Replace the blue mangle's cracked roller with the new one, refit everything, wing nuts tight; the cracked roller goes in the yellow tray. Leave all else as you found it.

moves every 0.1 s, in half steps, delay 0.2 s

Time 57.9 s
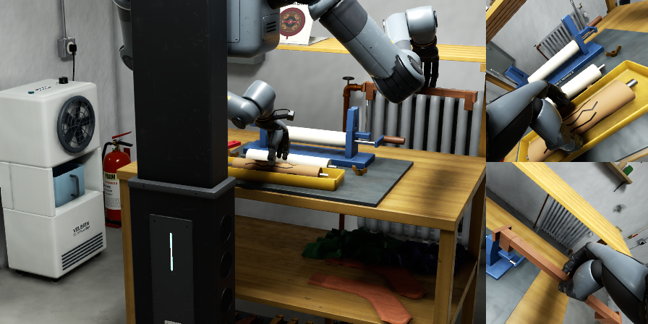C516 R625599763500600501542499591009t517534623i525559624m506559624r486559621e588574658 L527647754500600500462500408069t518497623i527417625m506406624r484416621e433574756

L528492565500504500500m500505500e516480520
L530498572500504500500e519480517
L527502569500504500500e520484515
L523504557500504500500e517488512
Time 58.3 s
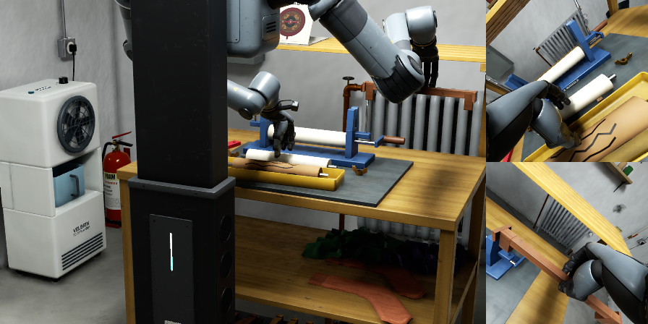C516 R625599764500600501542499591009t517534623i525559624m506559624r486559621e588574658 L532644766500600500459500409060t517492624i527416625m506415625r484415621e435570761

L517504538e514492507
L510500520
L503500510
hold
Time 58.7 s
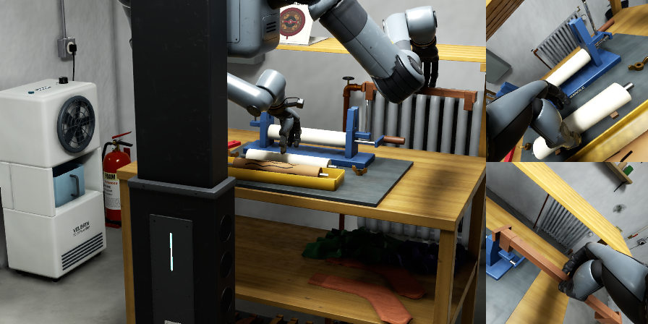C516 R625599764500600501542499591009t517534623i525559624m506559624r486559621e588574658 L536645777500600500457499410059t517492624i527416625m506415625r484415621e440567763

hold
hold
L497508501
Rt501526490 L497516503
L497532503
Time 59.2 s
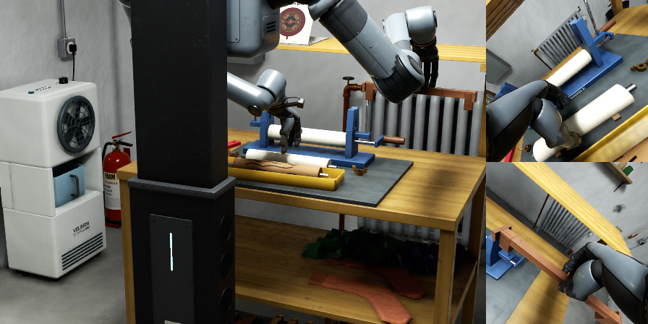C516 R625599764500600501542499591009t517534623i525559624m506559624r486559621e588574658 L536645777500600500457500410059t517492624i527416625m506415625r484415621e440567763

L497542501
L498540499501502498500
L500532500t500499500i500503500m500503500r500503500
L500520500500500500500t500496500i500505500m500505500r500505500
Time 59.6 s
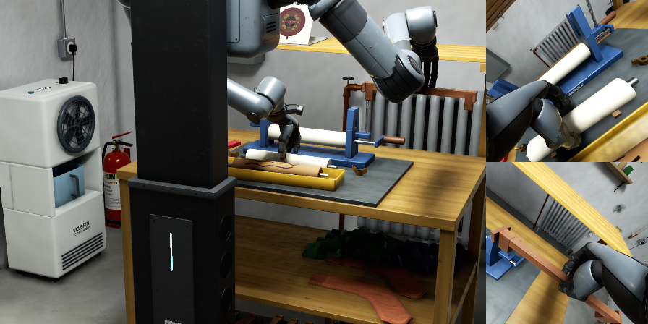C516 R625599764500600501542499591009t516533623i525559624m506559624r486559621e588574658 L536653778500600500457500410059t517492624i527416625m506415625r484415621e441570761

L499512497m500505500r500505500
L498506499t500496500i500505500m500505500r500505500
Lt500496500i500505500m500505500r500505500
Lt500496500i500505500m500505500r500505500
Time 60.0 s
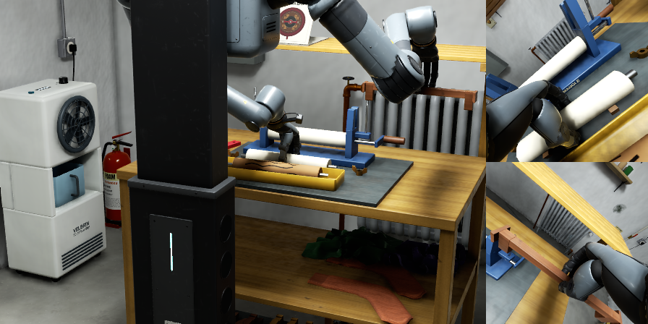C516 R625599764500600501542499591009t516533624i525559624m506559624r486559621e588574658 L536657778500600500457500410052t517488624i527420625m506420625r484420621e442571759

Lt500496500i500505500m500505500r500505500
Lt500500499i500501500m500501500r501506500
Lt501485498i499508499m500504499r500502500
Lt502469493i499515497m500507498r500503499
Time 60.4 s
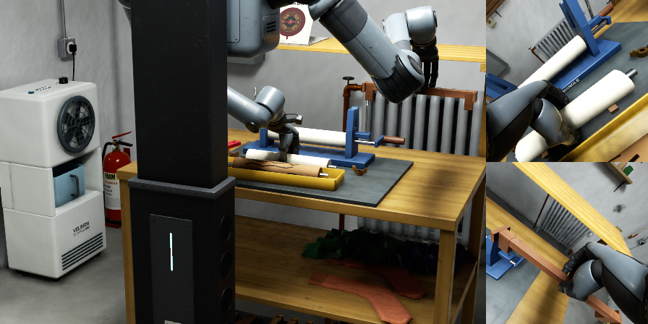C516 R625599764500600501542499591009t516533624i525559624m506559624r486559621e588574658 L536657778500600500457500410045t517486624i526425625m506425625r485426621e442571759

Lt504459487i498521494m500511496r500506499
hold
Lt504459486i498524493m500514496
L500498500
L502488501
L501474503e497488514
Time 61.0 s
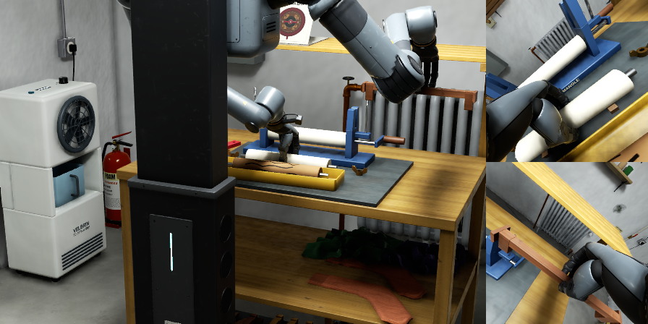C516 R625599764500600501542499591009t516533624i525559624m506559624r486559621e588574658 L536657778500600500457500410040t517483624i526426625m506426625r485426621e442571759

L506454508e495480521
L511436512e494476523
L515412522e497470527
L519402532e500462532
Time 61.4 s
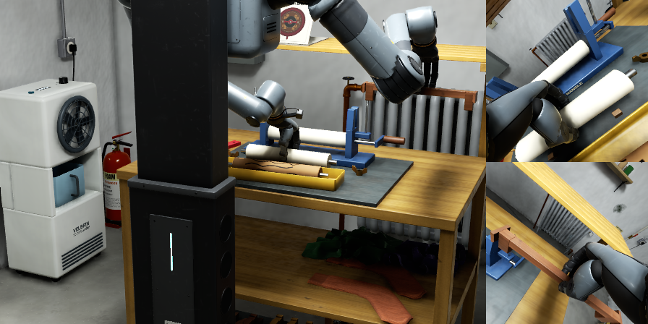C516 R625599764500600501542500591009t516533624i525559624m506559624r486559621e588574658 L537650780500600500457500410040t517483624i526427625m506426625r485426621e441568763

L523398538e506458532
Rt503526489m500488494 L523398538e508458530
L523398538e509458529
L521402537e510460527
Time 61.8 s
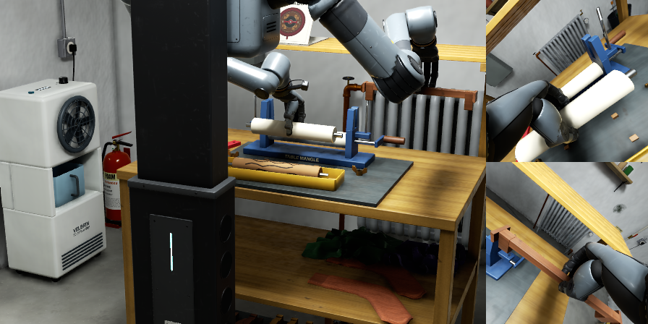C516 R625599764500600501542499591009t516533623i525559624m506559624r486559621e588574658 L541632786500600500457500410040t517483624i526427625m506426625r485426621e441562767

L521418537e514464520
L520436539e520470515
L524458547e526476511
L530476553e534482506
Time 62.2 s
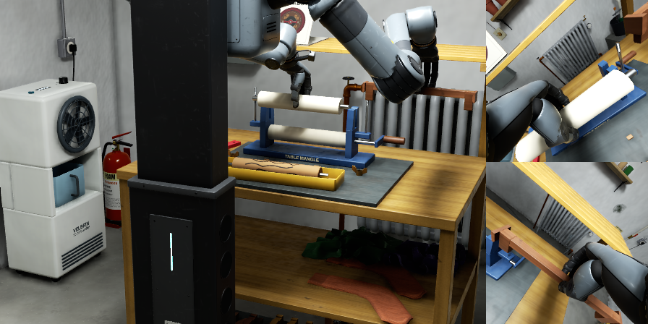C516 R625599764500600501542499591009t517534623i525559624m506559624r486559621e588574658 L545615795500600500457500410040t517483624i526427625m506426625r485426621e443554773

L530486553e535486502
L525492545e532488500
L515494529e525494500
L507494515503498499500e517498500
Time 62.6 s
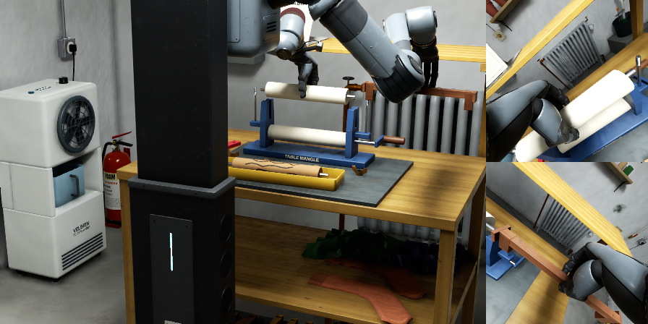C516 R625599764500600501542500591009t517534623i525559624m506559624r486559621e588574658 L552611806500600500456499410040t517483624i526427625m506426625r485426621e449550774

L502500505e509500499
L500506500e503504497
L499506497500500500500e503504499
L499502497e500502500
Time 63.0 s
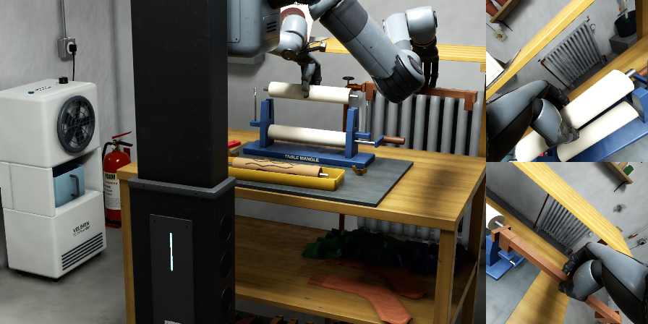C516 R625599764500600501542499591009t517534623i525559624m506559624r486559621e588574658 L554613810500600500457500410040t517483624i526427625m506426625r485426621e453550773

Le500498500
hold
hold
hold
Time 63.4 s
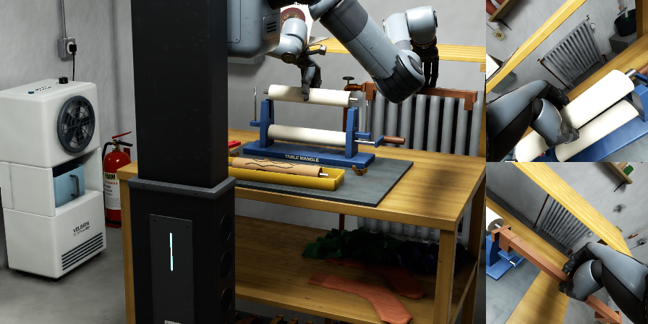C516 R625599764500600501542500591009t517534623i525559624m506559624r486559621e588574658 L554615810500600500457500410040t517483624i526427625m506426625r485426621e454551773

hold
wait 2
L497490497
hold
hold
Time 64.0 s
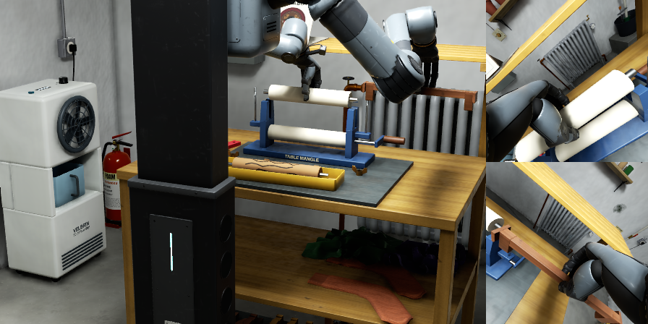C516 R625599764500600501542500591009t517534623i525559624m506559624r486559621e588574658 L554615810500600500457500410040t517483624i526427625m506426625r485426621e454550773

hold
L499496496
L499500496500502500500
L499510496
L499520497
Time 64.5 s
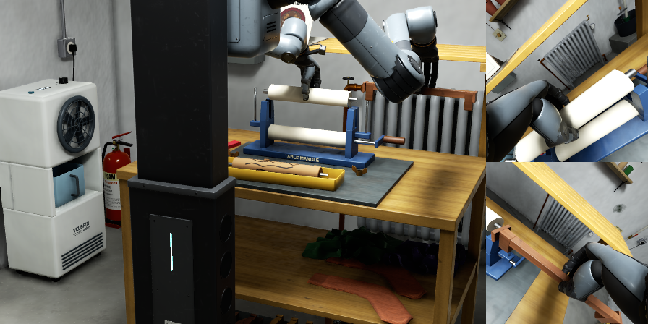C516 R625599764500600501542500591009t517534623i525559624m506559624r486559621e588574658 L554615809500600500457500410040t517483624i526427625m506426625r485426621e453551773

L499544497
L498560499502500501500
L499556497e516520484
L499538497e512512489
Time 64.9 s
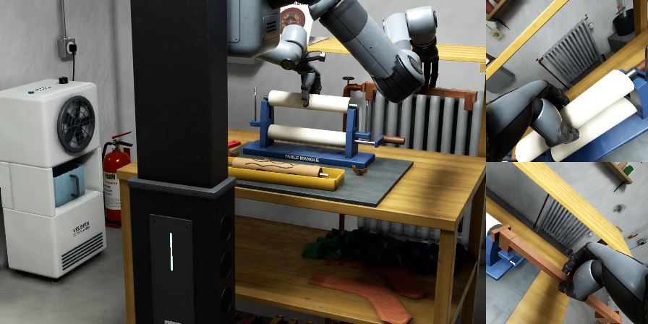C516 R625599764500600501542500591009t517534623i525559624m506559624r486559621e588574658 L554621809500600500456500410040t517483624i526427625m506426625r485426621e454553771

L499524497e509510493
L497516497e506508496
L499506497t505459486i498523493m500513496r500507498e505504498
L498500499e503500499
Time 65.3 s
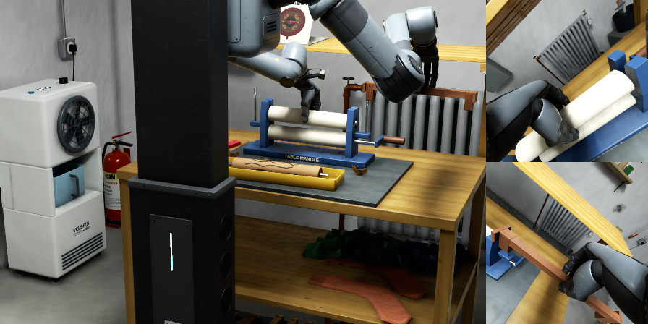C516 R625600764500600501542500591009t517534623i525559624m506559624r486559621e588574658 L554632809499600501456500410040t516483624i526427625m506426625r485426621e457557768

Le501498503
hold
hold
hold
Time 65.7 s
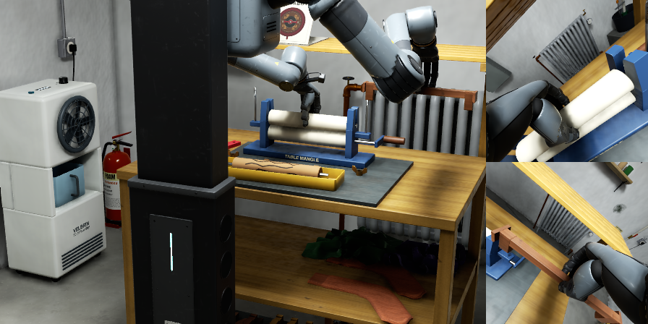C516 R625600764500600501542500591009t517534623i525559624m506559624r486559621e588574658 L554634809499600501456500410040t517483624i526427625m506426625r485426621e458558767

L498498499t502478496i499512498m500507499r500503499
Lt500499500i500501500m500501500r500500501
L499496497t500501500i500499500m500499500r500499500
R498498499 L499494497t500501500i500499500m500498500r500498500
R489498507 L499480497t500501500i500498500m500498500r500498499
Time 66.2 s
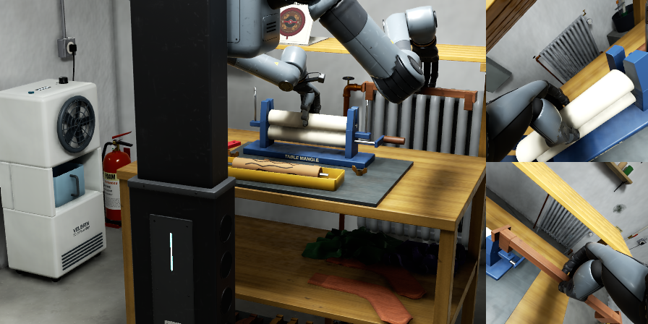C516 R625599764500600501542499591009t517534623i525559624m506559624r486559621e588574658 L554634809500600501456501410043t517485624i526425625m506425625r485425622e458558767

R476496515 L498462499t500502500i500498500m500498500r500497500
R457496525 L492450499500494500500t500507499i501492499m500493499r499492500
R443494535500498500500 L483446500500488500500t500499500i500499500m500499500r500499500
R428494547 L463450504498482499500t500496500i500502500m500502500r500502500e466482520
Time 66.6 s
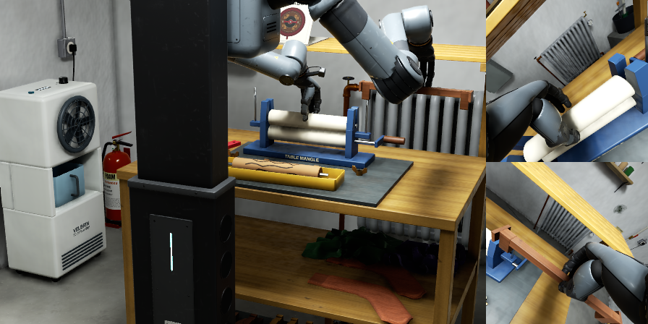C516 R620599767500600501542500591009t517534623i525559624m506559624r486559621e587575660 L553627809500600501458501409051t517488624i526421625m506421625r485421621e456556770

R418494554499498502500 L440456507497476501500
R414492557 L418458510499470502500t500497500
R413492556 L403460511500464500500t500498500
R413492554500498500500 L399458511500464500500
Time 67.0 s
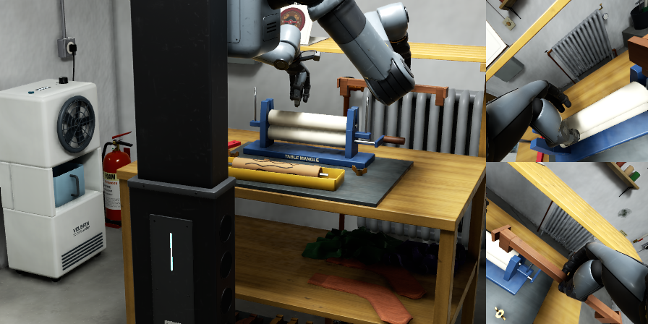C516 R605598776499600500541500591009t517534623i525559624m506559624r486559621e585577667 L544618810499600500471500404046t517485624i526423625m506423625r485422621e449553773

R413492554 L399460509500466500500e430488505
R415494555499498502500 L406466507499466502500e435486503
R415494555 L410478509499468502500e442490497
R418494554 L414498510499470502500e446500490
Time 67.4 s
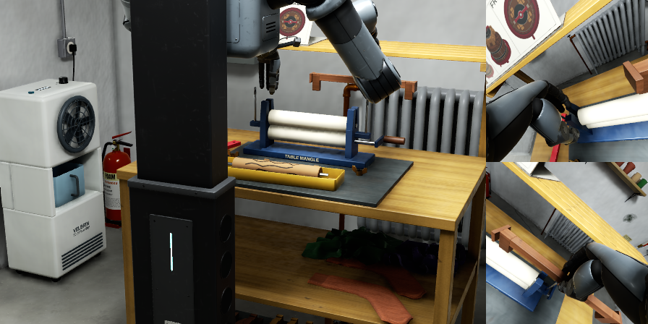C516 R584597790499600500540501592009t517534623i525559624m506559624r486559621e578578682 L520608813500600501500501400044t517484624i526423625m506423625r485423621e430551774

R415494555500498500500 L416516509500470500500e451504487
R418496552 L425534508500470500500
R423500549500498500500 L430552507499470502500
R440512538 L434570507499470502500
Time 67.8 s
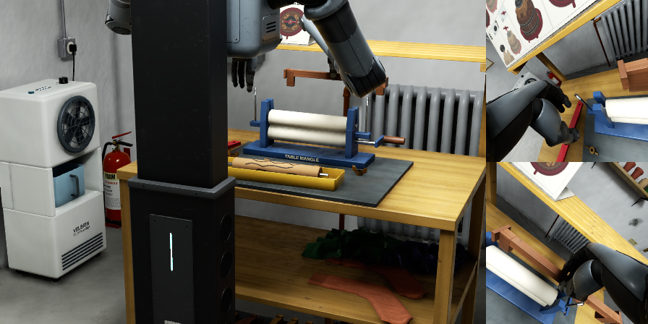C516 R566596802499600499539501592009t517534623i525559624m506559624r486559621e571577695 L502610815500600501523501403044t517484624i526423625m506423625r485423621e419552771

R456522529 L436580507500466500500
R470532519 L437586505500464500500e491528478
R478534514 L437586505500464500500e495526479
R487528508500498500500 L437588505500466500500e497530478
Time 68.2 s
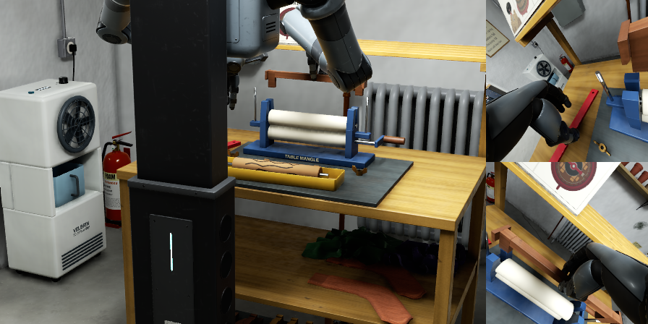C516 R556600808499600499539502592009t517534623i525559624m506559624r486559621e567576701 L490625816500600500543500410044t517484624i526423625m506423625r485423621e416557768

R490518505 L437588505500466500500e502532477
R495514502 L436584507502466501500e505530479
R498514499 L440576507503468499500e508526482
R501514498 L456558504501476498500
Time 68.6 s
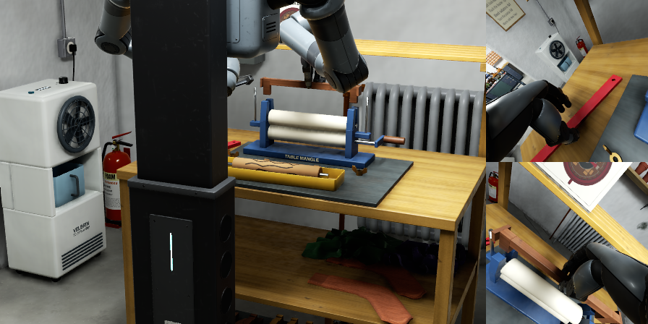C516 R553606810499600499538502592009t517534623i525559624m506559624r486559621e564577702 L474646818500600500568500426044t517484624i526423625m506423625r485423621e416565762

R501510498 L470540502500482500500
L483522500500490500500
L494508500500496500500
R500498500
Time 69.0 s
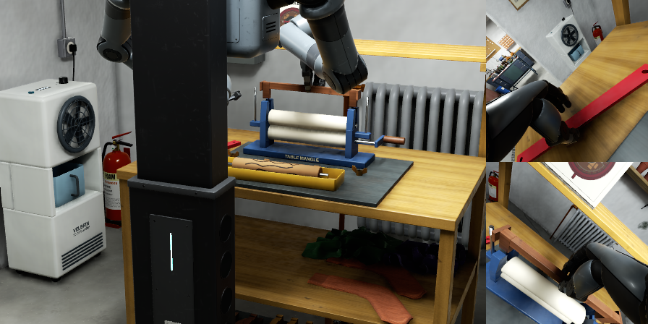C516 R553608810499600499538502592009t517534623i525559624m506559624r486559621e564577701 L467656819500600500578500437044t517484624i526423625m506423625r485423621e417568759

L500500500
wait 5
L502500501
hold
hold
